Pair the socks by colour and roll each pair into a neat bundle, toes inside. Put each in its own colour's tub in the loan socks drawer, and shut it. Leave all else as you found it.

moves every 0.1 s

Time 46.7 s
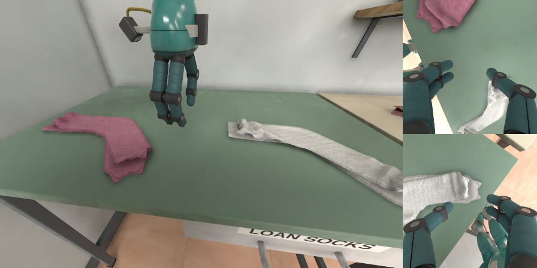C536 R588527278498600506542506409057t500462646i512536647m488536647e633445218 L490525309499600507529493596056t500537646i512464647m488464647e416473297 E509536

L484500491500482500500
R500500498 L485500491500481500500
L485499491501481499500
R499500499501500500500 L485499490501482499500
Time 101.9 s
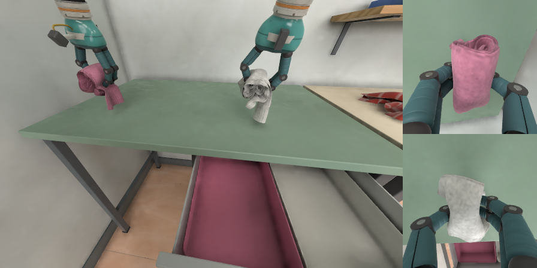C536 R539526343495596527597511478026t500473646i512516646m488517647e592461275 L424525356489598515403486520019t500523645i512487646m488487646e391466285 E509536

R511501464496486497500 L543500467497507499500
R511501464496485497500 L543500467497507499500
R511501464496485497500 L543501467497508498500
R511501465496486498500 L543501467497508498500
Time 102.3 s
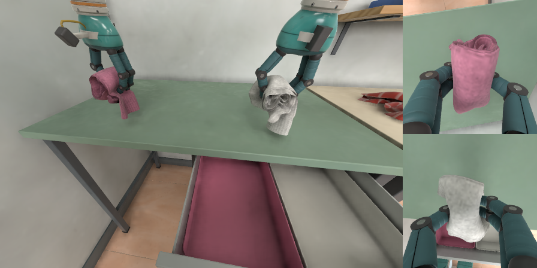C536 R544526327494598521600506499026t500473646i512516646m488517647e603459268 L443525342492599512406489532019t500523645i512487646m488487646e392467286 E509536

R511501464496486498500 L543500466497507499500
R511501464496485497500 L543500467497507499500
R511500465496485497500e516492484 L543500467497508499500
R510501464496486497500e516492484 L543501467497508499500
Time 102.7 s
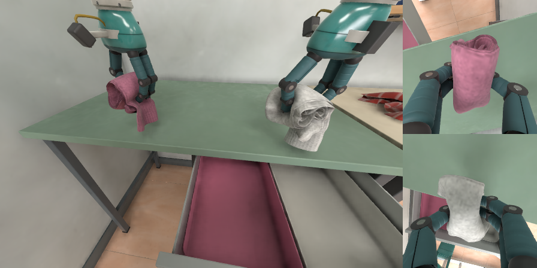C536 R548527313494599515598503519026t500473646i512516646m488517647e611457261 L460525329494599509410491542019t500523645i512487646m488487646e398469289 E509536

R510501464496486497500e515493484 L542501467497507498500e521502511
R511502464496485497500 L543502466496507498500
R511500465497485498500 L543499467497507499500
R511502464496486498500 L543501466497508499500
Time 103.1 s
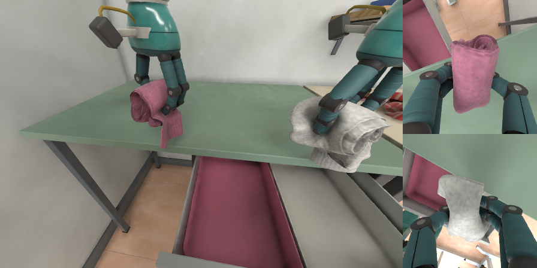C536 R553527295495600508591501543026t500474646i512516646m488517647e618454253 L481526313497600505415495553019t500523645i512487646m488487646e408471294 E509536

R510502466496486497500 L542501467497508499500
R509503467496485497500 L542502466497508499500
R509508468496485497500 L540507467497508498500
R509514469496485497500 L536514469497508498500
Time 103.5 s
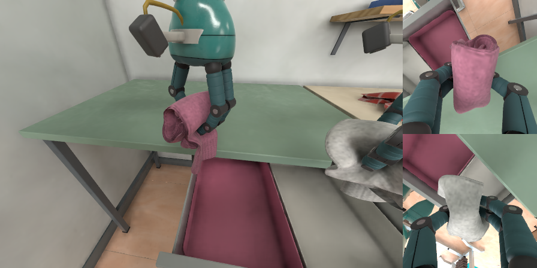C536 R558530280499600502579500562026t500474646i512516646m488517647e623453246 L499528298500600501423499563019t500523645i512487646m488487646e424474298 E509536

R507525472497489498500 L527526474498505499500
R504536475e504515496 L518536480
R502544481499499499500e501521501 L508544485
R500547489e498527505 L502547489
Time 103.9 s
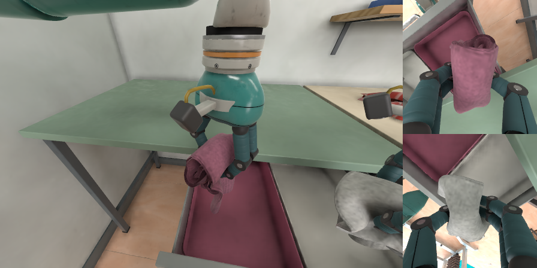C536 R559546270500600500574500568026t500474646i512516646m488517647e624460245 L506544290500600500424500565019t500523645i512487646m488487646e432484297 E509536

R502545496501500499500e497527505 L503545492499500498500
R505543501502501498500 L507543493497500497500
R509538506503501497500 L511537496497500496500
R511535509504500496500 L513535496497500496500
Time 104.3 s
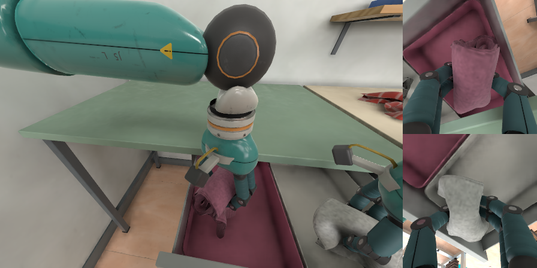C536 R562564271504600503574495567026t500474646i512516646m488517647e623471246 L510562287504600496424506565019t500523645i512487646m488487646e433495294 E509536

R511533510505500495500 L513533496497500496500
R510529509505500495500 L513529497497500495500
R509525508504500495500 L512525497496500495500
R508521508504500496500 L510521497496500495500
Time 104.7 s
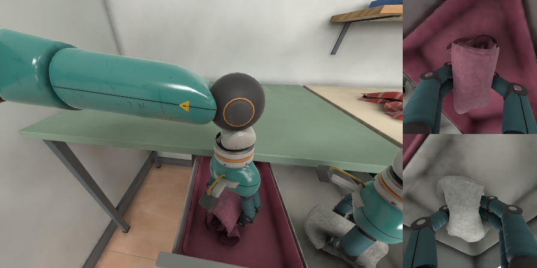C536 R566575275510599508573487567026t500474646i512516646m488517647e621480248 L515574286510599491425513565019t500523645i512487646m488487646e436503290 E509536

R507516507504500496500 L509516497497500495500
R506513504503500497500 L507513498497500496500
R503508502502500498500 L504508499
hold
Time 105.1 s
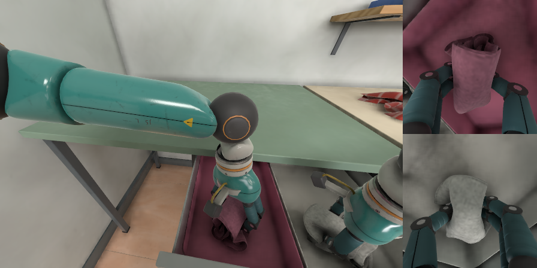C536 R568581277515598513573481566025t500474645i512516646m488517647e620484248 L518579285515598487426520564019t500523645i512487646m488487646e437507288 E509536

hold
Lt500500501
hold
Rm500500499 Lm500499500
Rt500492501i500509502m500509501 Lt500508501i500491502m500490502
Rt500477502i500528503m500527502 Lt500521501i500473502m500473502
Rt500468500i500539500m500535501 Lt500529500i500469501m500469501
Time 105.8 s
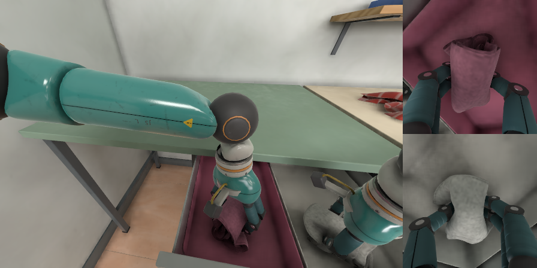C536 R568581277515598513573480566039t500468646i512524648m488525648e619484248 L518579285515598487426520564033t500529646i512479648m488478648e437507288 E509536

R501501500t500470499i500534498m500533498 Lt500527499i500469499m500469499
Rt500474497m500521497 Lt500521498i500479498m500480498
Rt500480497i500509498 Lt500508499i500488498
Rt500485497 Lt500501500
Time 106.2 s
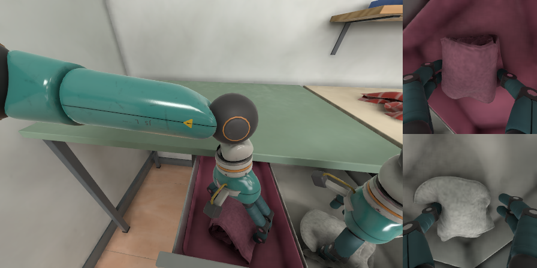C536 R568580278514598513573481566099t500440645i512557647m488556647e620483248 L518580285515598487426520564091t500557645i512449647m488449647e437507288 E509536

Rt500489498 Lt500497500
Rt500493498m500501500
Rt500496499 Lt500498500
Rt500498500
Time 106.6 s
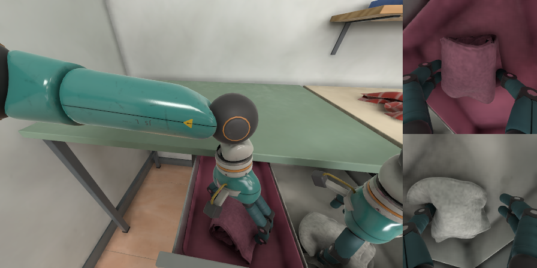C536 R568581278514598513573481566107t500433643i512558646m488558646e620483248 L518580285515598487426520564090t500554645i512447646m488448647e437507288 E509536

Rt500500501
Rt500502501
Rt500503502
Rt500504502
Rt500505502
Rt500506502
Rt500506502
Rt500507502
Rt500507501
R502501501t500507501 L501498501
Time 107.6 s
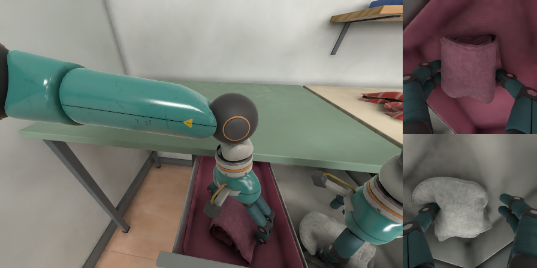C536 R568580277513598512573482566102t500439646i512558646m488558646e620483248 L518579285515598487426520564089t500554645i512447646m488447647e437507288 E509536

R502498501t500506501 L501495501
R502494501500500500500 L500492500501500501500
R501489500499500502500 L500489500503500503500e505490505
R500483500497500504500t500499500 L501484500504500505500e509486507
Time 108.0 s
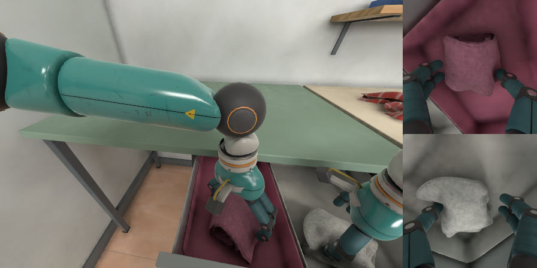C536 R569577277512599511573484566096t500444646i512558646m488558646e621481247 L518575285512599490425516565089t500554645i512447646m488447647e437505289 E509536

R500478501494500506500t500497499 L501478499505500506500
R501471501492500508500 L501471498507500508500
R501464501492500508500e509469492 L501465499507500509500
R500465500495500505500e506472494 L501467499504500506500
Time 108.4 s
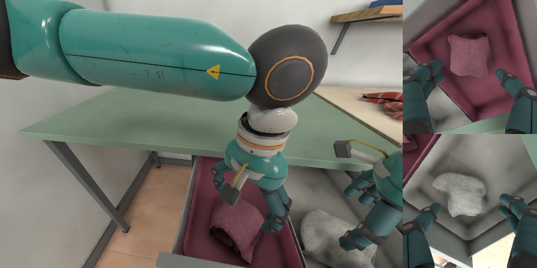C536 R569563278501600501574498567099t500442646i512558646m488558646e624471244 L518562285501600499424501565089t500554645i512447646m488447647e444497293 E509536

R499467499t500499500 L500470500
R501465498499499501500 L497467501
R502462497500496500500 L494462503
R503473496500490500500 L486464508
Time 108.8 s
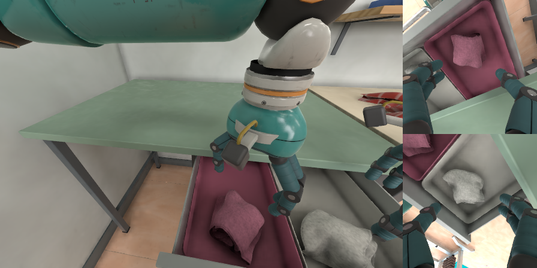C536 R569548277500600501571499571100t500441646i512558646m488558646e627461240 L516547286500600500424500565089t500554645i512447646m488447647e443489296 E509536

R503489496500484500500 L477469513
R502498496499482500500 L470476517
R503500495500481500500 L466482519
R504501494500481500500 L464484519
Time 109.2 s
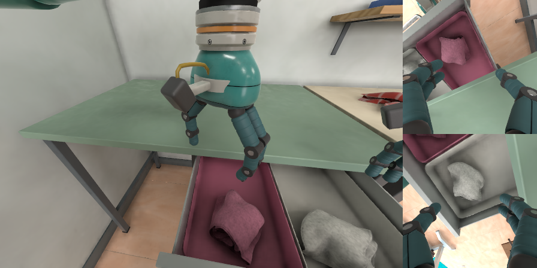C536 R571547274500600500549500587100t500441646i512558646m488558646e628458238 L503536293501600500424501565089t500554645i512447646m488447647e430482297 E509536

R504502494500481500500 L464485519
R504504494500481500500 L464485519
R504504494500481500500e501497497 L465485519
R503503494499484499500 L470487517
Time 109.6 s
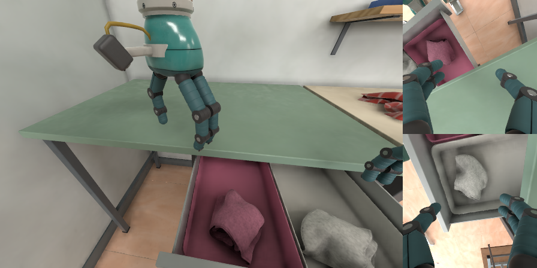C536 R572548272500600500525500597100t500441646i512558646m488558646e629457235 L489530300501600500424501565089t500554645i512447646m488447647e415477296 E509536

R502502496500488499500 L477491512
R502501498500494500500 L488494507
R501501499
hold
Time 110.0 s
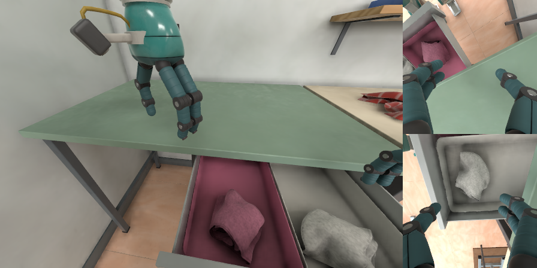C536 R573548271500600500514500599100t500441646i512558646m488558646e629457235 L483527303500600499424501565089t500554645i512447646m488447647e409474294 E509536

R500500501500500500500
hold
B499500500
B492500500
B479500500
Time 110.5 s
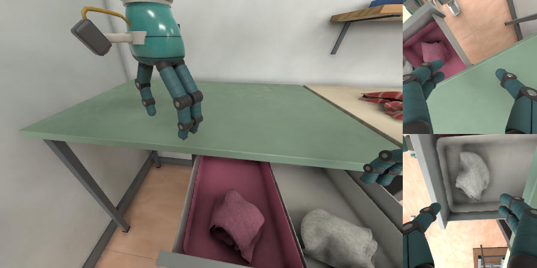C536 R573548271500600500514500599100t500441646i512558646m488558646e629457234 L483528303500600499424501565089t500554645i512447646m488447647e409474293 E509536

L500499497501500500500 B464500500
R499498495 L499498495 B452500500
B445500500
B442500500
